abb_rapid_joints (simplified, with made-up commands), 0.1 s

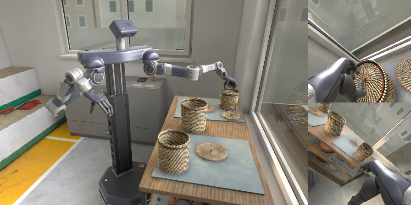R joints 82 64 -50 119 95 -99 -15, 360 -277 262, 2 2 -100, 71 70 3, 96, tips 15 -12 123, 21 106 124, 4 106 125, -13 107 122, -28 104 102. L joints 48 85 86 48 -58 -57 -43, 328 818 165, 3 6 -100, -49 -87 -6, 10, tips 18 -29 107, 18 -65 108, 7 -43 72, -10 -41 63, -22 -40 56. Torso joints 630. Base. Camera 1390 -577 752, -78 48 -39, 53 85 -1
T_ROB_R: MoveAbsJ [81.9,64.1,-49.7,118.6,94.8,-98.9,-14.8], v10, fine, tool0;
T_ROB_R: g_MoveTo 96.0;
T_ROB_R: Set_thumb [14.9,-12.1,123.1];
T_ROB_R: Set_index [21.1,105.7,124.2];
T_ROB_R: Set_middle [4.0,106.3,125.3];
T_ROB_R: Set_ring [-12.5,106.7,121.6];
T_ROB_R: Set_little [-28.1,104.4,102.2];
T_ROB_L: MoveAbsJ [47.6,85.4,86.2,47.5,-57.9,-57.2,-42.5], v10, fine, tool0;
T_ROB_L: g_MoveTo 10.4;
T_ROB_L: Set_thumb [17.6,-28.7,106.5];
T_ROB_L: Set_index [17.6,-65.4,107.9];
T_ROB_L: Set_middle [6.7,-42.8,71.6];
T_ROB_L: Set_ring [-9.7,-40.5,63.1];
T_ROB_L: Set_little [-21.7,-40.2,56.4];
Set_torso [630.0];
Set_base [0.0,0.0,0.0];

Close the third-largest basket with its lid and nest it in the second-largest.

T_ROB_R: Set_thumb [14.9,-12.0,123.1];
T_ROB_L: MoveAbsJ [47.6,86.0,85.6,47.6,-58.2,-58.1,-42.2], v60, fine, tool0;
T_ROB_L: g_MoveTo 10.5;
T_ROB_L: Set_thumb [17.6,-28.9,106.5];
T_ROB_L: Set_index [17.6,-65.5,107.9];
T_ROB_L: Set_middle [6.7,-43.5,73.4];
T_ROB_L: Set_ring [-9.7,-40.4,64.9];
T_ROB_L: Set_little [-21.7,-40.3,57.7];
